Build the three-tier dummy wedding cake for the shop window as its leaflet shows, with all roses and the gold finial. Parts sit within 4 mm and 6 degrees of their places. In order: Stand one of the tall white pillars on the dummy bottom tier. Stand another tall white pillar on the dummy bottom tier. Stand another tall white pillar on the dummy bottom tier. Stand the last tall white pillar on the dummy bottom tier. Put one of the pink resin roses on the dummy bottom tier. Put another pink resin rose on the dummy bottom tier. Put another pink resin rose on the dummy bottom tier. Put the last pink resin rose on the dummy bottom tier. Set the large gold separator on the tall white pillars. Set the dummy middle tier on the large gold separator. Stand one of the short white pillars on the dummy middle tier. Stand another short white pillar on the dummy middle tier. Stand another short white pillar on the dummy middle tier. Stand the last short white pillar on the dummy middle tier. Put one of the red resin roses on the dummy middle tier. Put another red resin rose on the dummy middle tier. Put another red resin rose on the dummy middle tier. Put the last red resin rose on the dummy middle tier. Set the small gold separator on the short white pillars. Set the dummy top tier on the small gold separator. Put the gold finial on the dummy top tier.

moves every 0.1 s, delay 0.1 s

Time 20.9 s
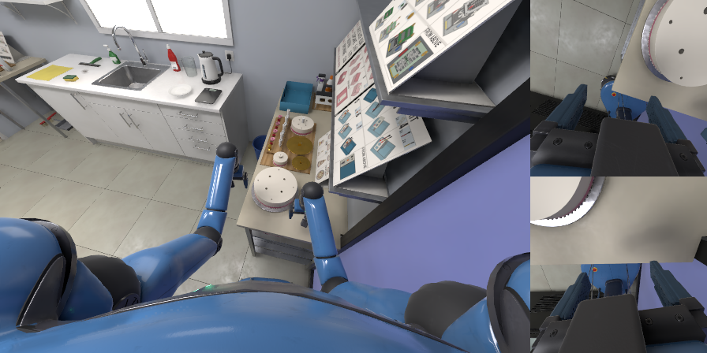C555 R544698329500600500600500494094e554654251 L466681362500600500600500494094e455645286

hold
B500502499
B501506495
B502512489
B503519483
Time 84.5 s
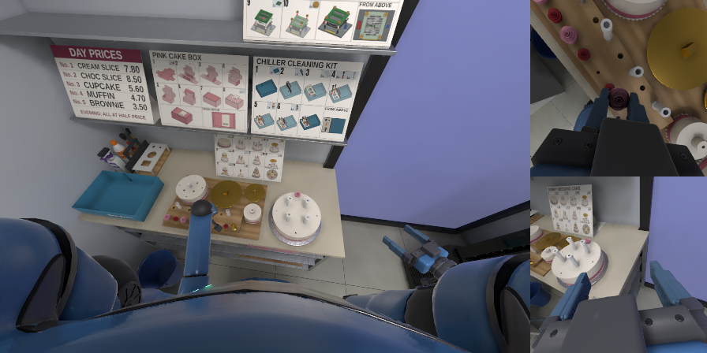C555 R621664300464541584592499540094e564654240 L433707334480594528583501556031e449654237

L555489502500515499500
L555489503500515499500
L555489503500515499500
L555490503500515499500
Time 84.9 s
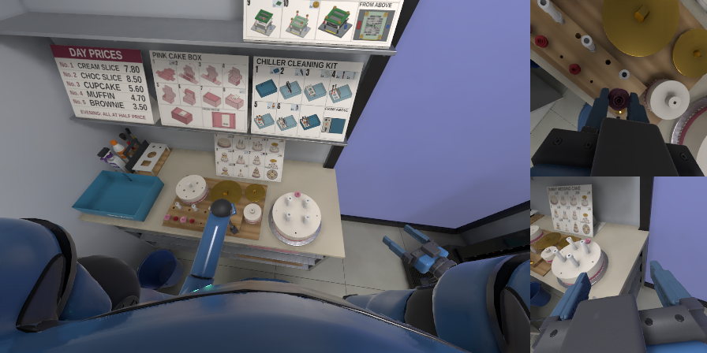C555 R621664300464541584592499540094e564654240 L457702335487594532593500536031e447654238

L555490502500515499500
L555489502499514500500
L555489502500514500500
L555489502500515499500
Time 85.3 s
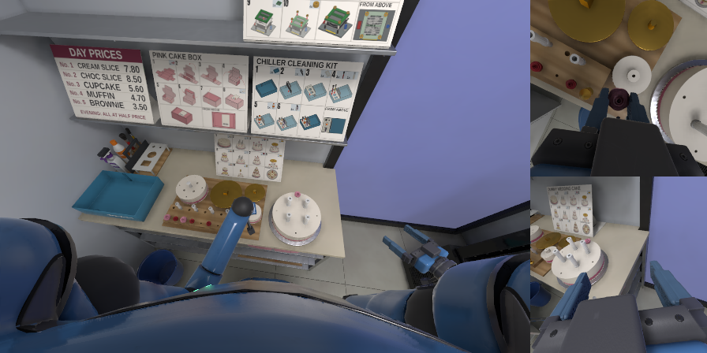C555 R621664300464541584592499540094e564654240 L481697336494594534599501515031e448655245

L555489502499515499500
L555489502499515499500
L555489502500515499500
L555489502500515499500
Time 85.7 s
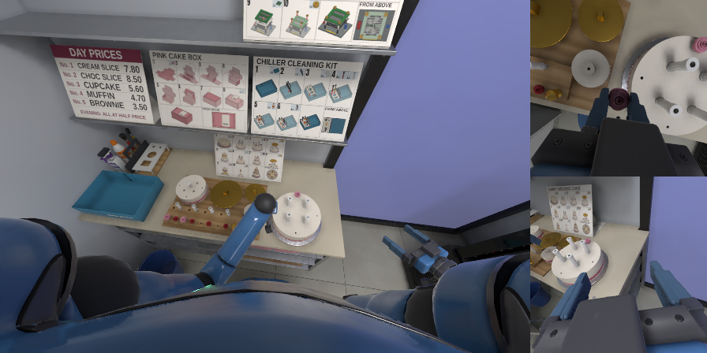C555 R621664300464541584592499540094e564654240 L505692336502594534600500493031e456654255

L555489501500514500500
L555489501500514500500
L554488501500515499500
L554488502500515499500
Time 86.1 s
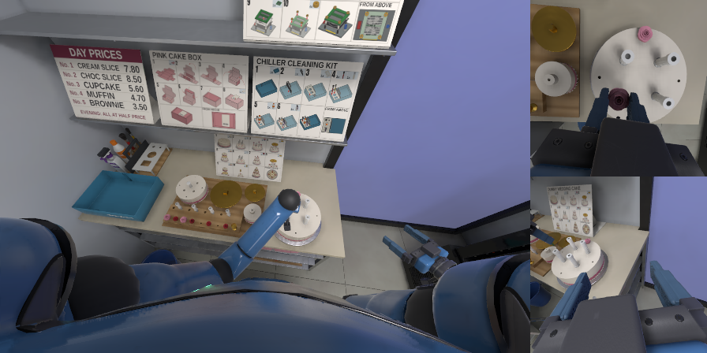C555 R621664300464541584592499540094e564654240 L526688337508594533597501474031e468651264

L554489501500514500500
L553489501500514500500
L549492501500515499500
L542500500500514499500
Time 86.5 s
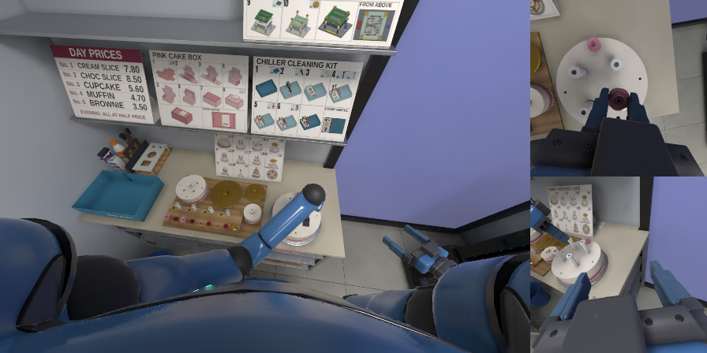C555 R621664300464541584592499540094e564654240 L553683338516594530587501451031e482644272

L529520500500509499500
L518539500
L507547500
L501544501
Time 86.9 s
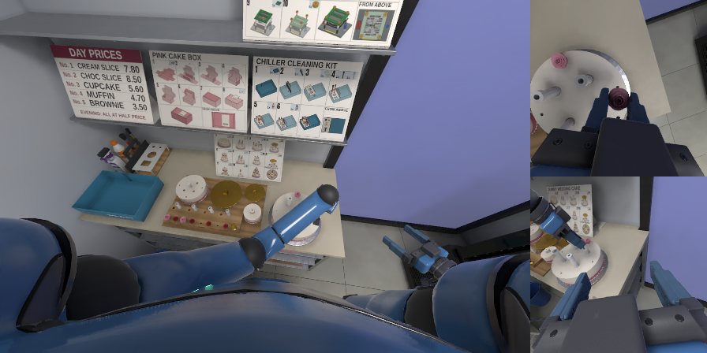C555 R621664300464541584592500540094e564654240 L567691338521594527579500439031e490639275

L498533500
L498520500
L498510500
hold
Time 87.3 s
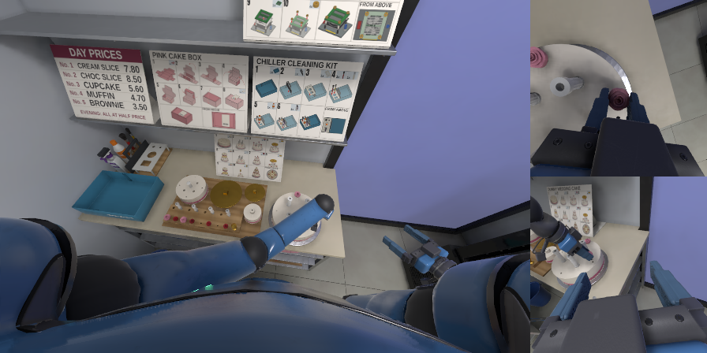C555 R621664300464541584592499540094e564654240 L568705338521594527579500439031e491638276

hold
hold
hold
L500503500
L500506500
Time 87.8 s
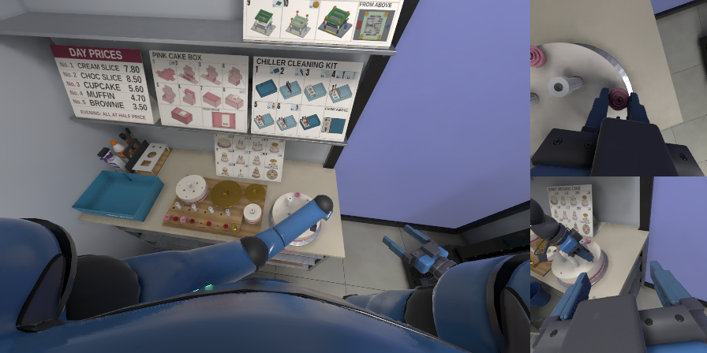C555 R621664300464541584592499540094e564654240 L568706338521594527579500439031e491638276

L500510500
L500513500
L500512500
L500509500500500500512
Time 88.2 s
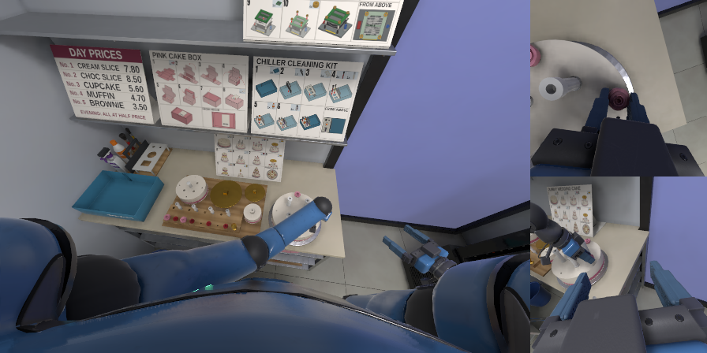C555 R621664300464541584592499540094e564654240 L568711338521594527579500439031e492637277

L500505500
hold
hold
hold
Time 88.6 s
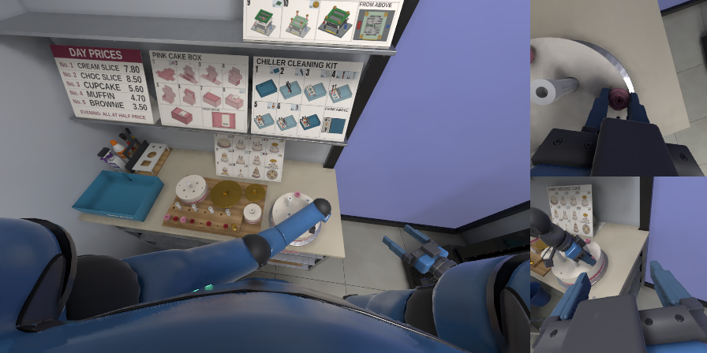C555 R621664300464541584592499540094e564654240 L568713338521594527579500439031e493637277

hold
hold
hold
L499494500
L499485500
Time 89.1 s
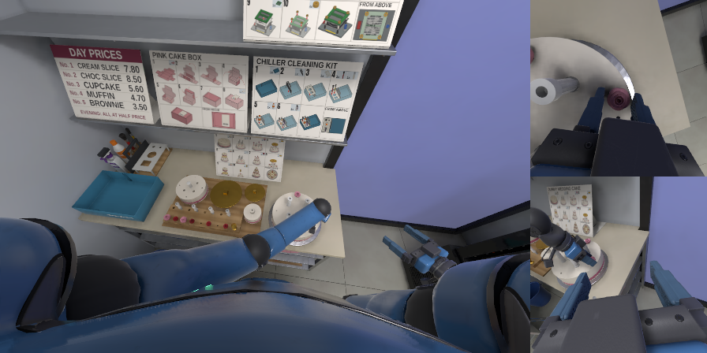C555 R621664300464541584592500540094e564654240 L568713338521594527579500439043e493637277

L500472500
L499460500
L490456500
L480459500500499500500
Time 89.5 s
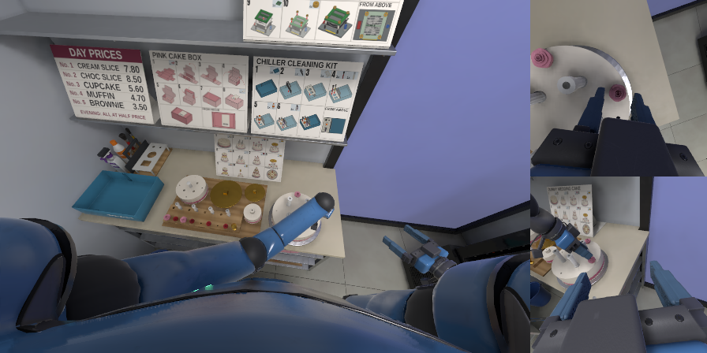C555 R621664300464541584592500540094e564654240 L567699338521594527579500439043e490639276

L470474500500493500500
L461491500500488501500
L453502501500486501500
L447505501500486500500
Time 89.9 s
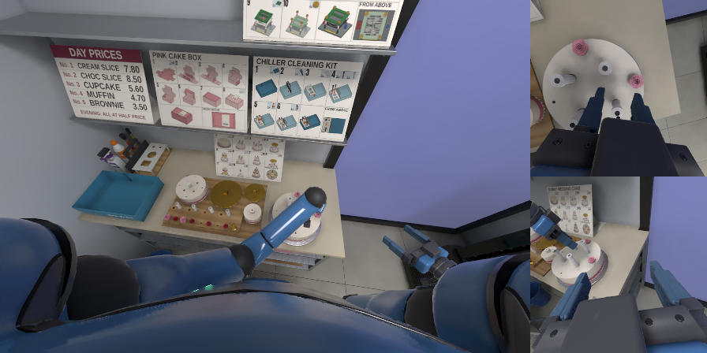C555 R621664300464540584592500540094e564654240 L552690338518594530586500449043e482644272

L445506500500486500500
L445507500500486500500
L444507500500487501500
L444506500500487501500
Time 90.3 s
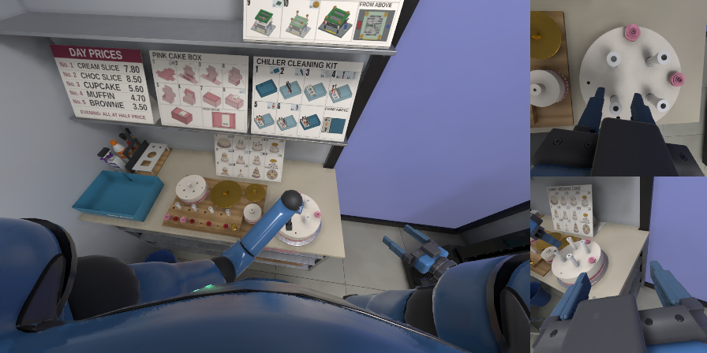C555 R621664300464540584592500540094e564654240 L532692338513594533594499466043e468651264

L446506500500487500500
L445507500500486500500
L445506500500486501500
L445506500500487501500
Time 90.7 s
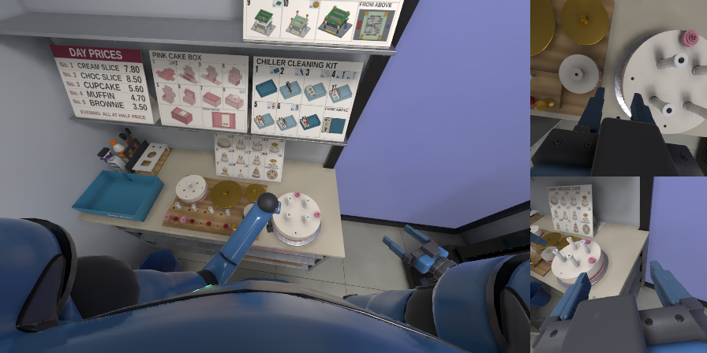C555 R621664300464540584592500540094e564654240 L504695338505594534599499488043e456654255

L445506500500487501500
L445506499500487501500
L446506499500487500500
L445506500500486500500
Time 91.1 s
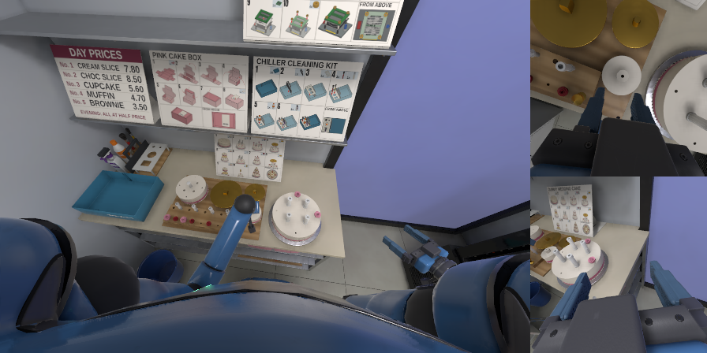C555 R621664300464540584592499540094e564654240 L480698338498594534600499508043e449655247

L445506500500486501500
L445506500500487501500
L445506500500487501500
L445506500500487501500
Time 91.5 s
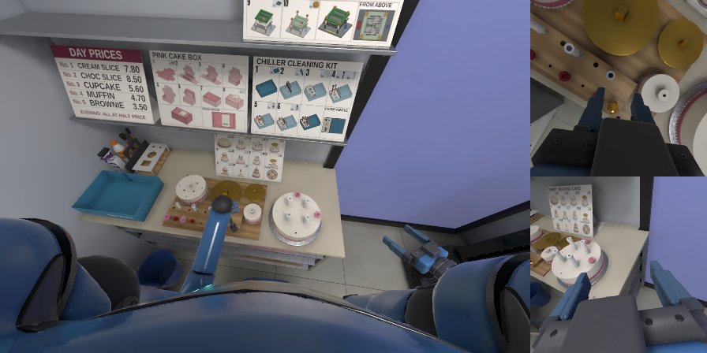C555 R621664300464540584592499540094e564654240 L455701337491594533596499528043e447654240

L445506500500487501500
L445506500500486501500
L445506500500486501500
L445506500500487501500
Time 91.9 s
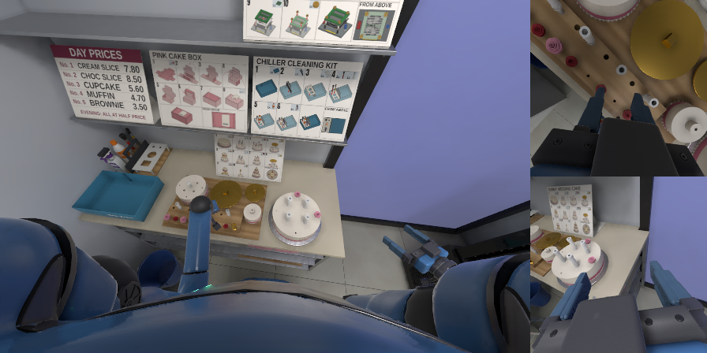C555 R621664300464540584592499540094e564654240 L431703337485594530588500547043e449654240

L445505500500487501500
L446506500500487501500
L451506500500485501500
L457507500500485501500
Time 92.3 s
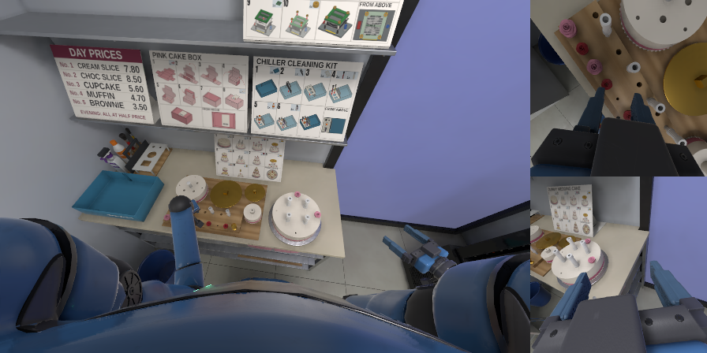C555 R621664300464541584592499540094e564654240 L408706336479594526577500564043e449655245

L465516500500491501500
L472525500
L484524500500499500500
L494517501
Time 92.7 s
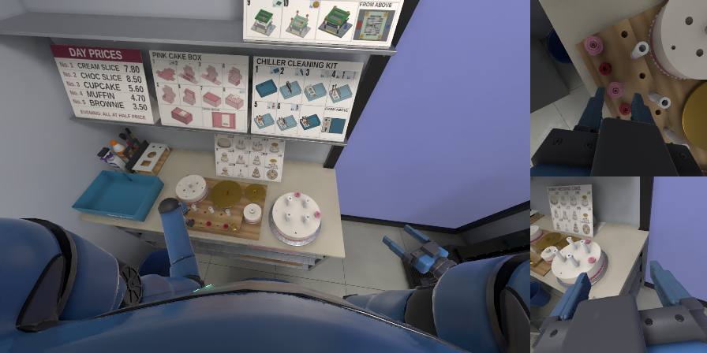C555 R621664300464541584592499540094e564654240 L395713336476594523569500572043e446654251

L499508501
L500502500
hold
hold
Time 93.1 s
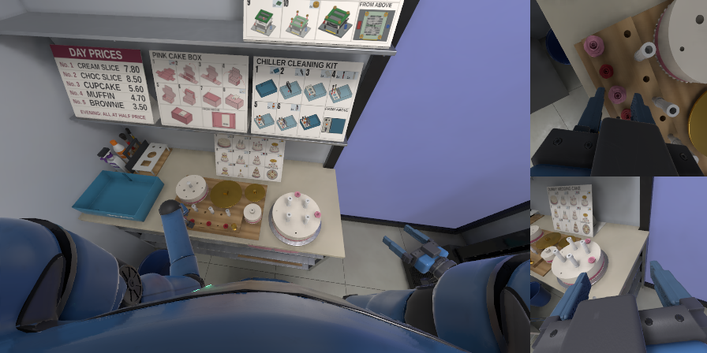C555 R621664300464541584592499540094e564654240 L393718336475594523569500573043e445654252

L500504500
L500509500
L500515500
L500518500
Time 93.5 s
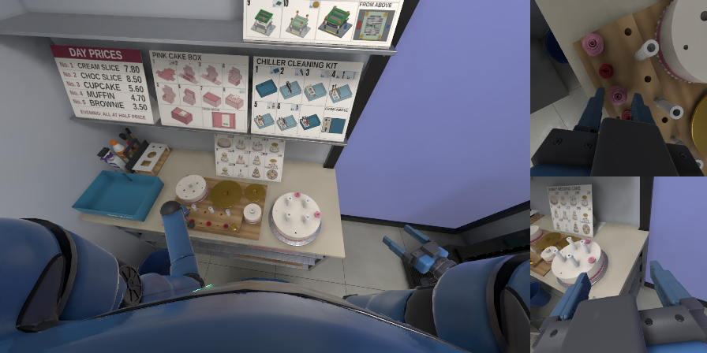C555 R621664300464541584592499540094e564654240 L393720336475594523569500573043e445654253

L500516500
L500510500
L501505499
hold
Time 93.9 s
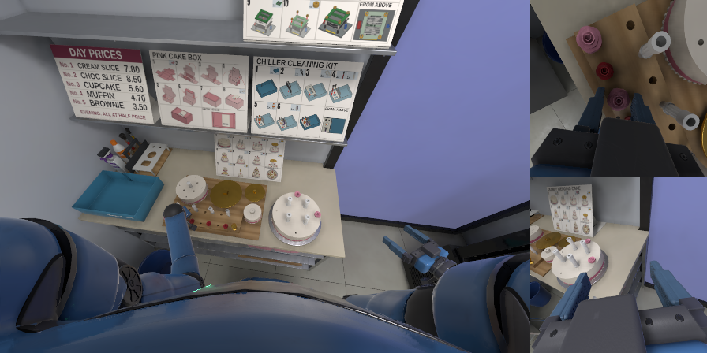C555 R621664300464541584592499540094e564654240 L393726336475594523569500573043e444654254

hold
L500500500500500500460
L500500500500500500460
L499500501500500500460
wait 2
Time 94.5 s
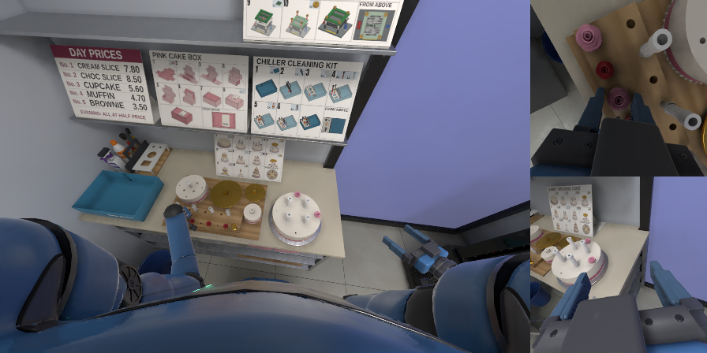C555 R621664300464541584592499540094e564654240 L393727336475594523569500573043e444654254

L500500499500500500468
hold
hold
hold
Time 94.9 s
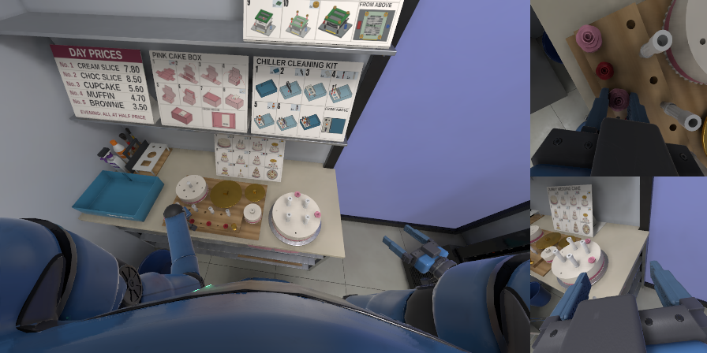C555 R621664300464541584592499540094e564654240 L393727336475594523569500573031e444654254

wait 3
L500493500
L501484500
L503471500
L507463500500501500500
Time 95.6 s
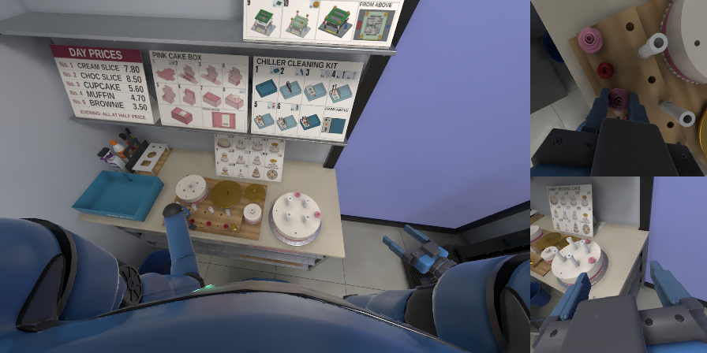C555 R621664300464541584592499540094e565654240 L393724336475594523569500573031e445654253

L517465501500504500500
L529473502500507500500
L540483504500511500500
L549491505500515500500
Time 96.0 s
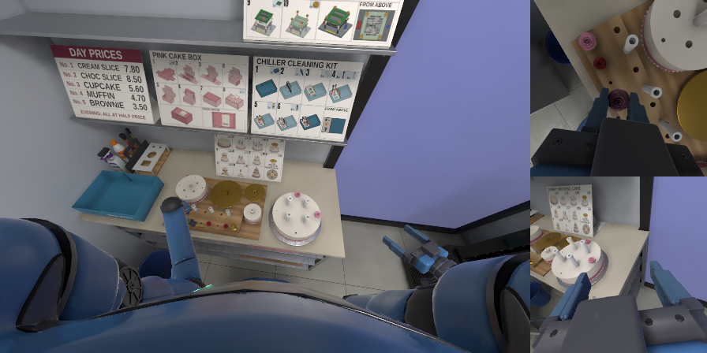C555 R621664300464541584592499540094e564654240 L401709337476594525573500569031e447654249

L554494505500516500500
L556495504500515499500
L556495504500515499500
L557495504500516499500
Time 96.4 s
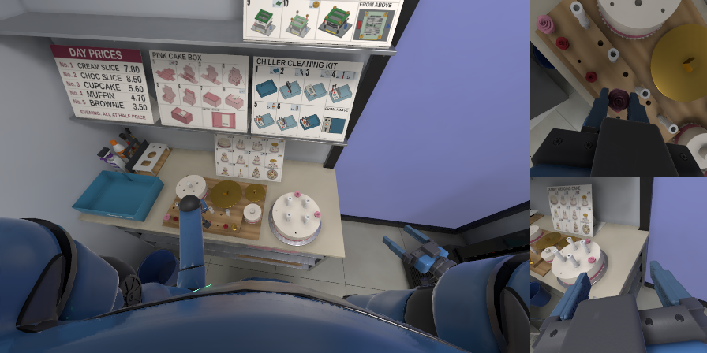C555 R621664300464541584592499540094e564654240 L423706339482594529586501551031e449654243

L557495505500516499500
L557494505500515499500
L557494504500515499500
L557495504500516499500
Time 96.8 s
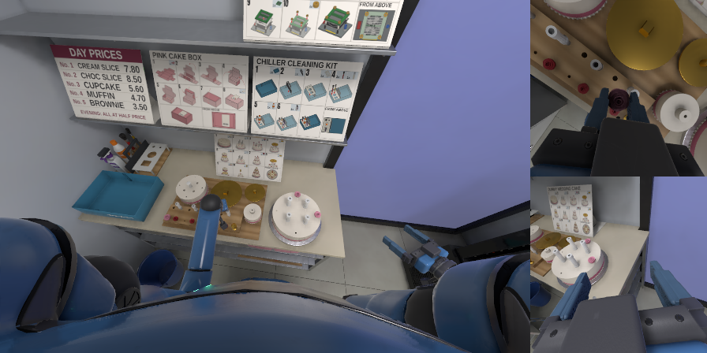C555 R621664300464541584592499540094e564654240 L448703340489594533595501530031e448654242

L557495505500516499500
L557494504500515500500
L557494504500515500500
L557494504500516499500
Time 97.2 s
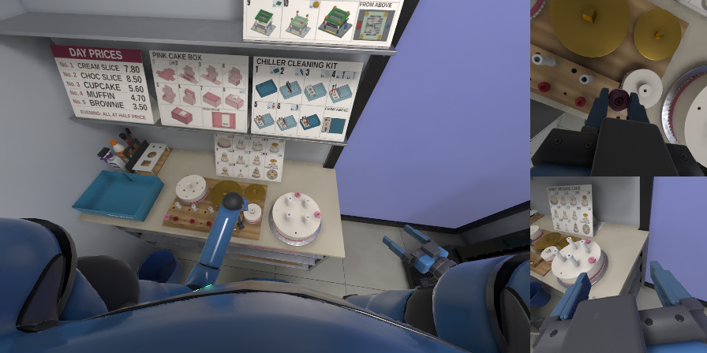C555 R621664300464541584592499540094e564654240 L473701342497594534600501507031e449655247

L558494504499516499500
L557494504499516499500
L552496504500516499500
L546499503500516499500
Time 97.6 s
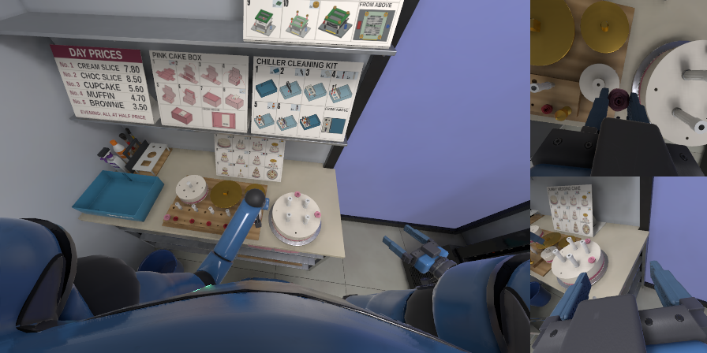C555 R621664300464541584592499540094e564654240 L498698344505594533599501484031e454654256

L538508502500511500500
L529518502500505500500
L517520501500502499500
L506516500
